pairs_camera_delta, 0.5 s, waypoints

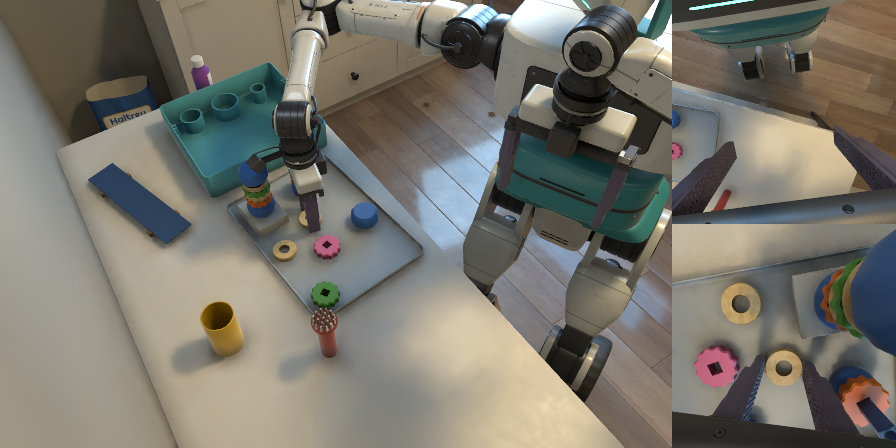R -54 -17 1216, 8 63 77, -30 -72 62, 50. L 308 -37 845, 7 63 77, 82 41 -41, 128. Base. Camera 946, -7 -63 -77

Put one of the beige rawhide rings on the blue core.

R: position x=-1 y=-11 z=-14 rotation rx=+0.0 ry=-0.1 rz=+0.0 grip=-13 | L: position x=+0 y=+0 z=+0 | base forward=+0 left=+0 turn_left=+0.0
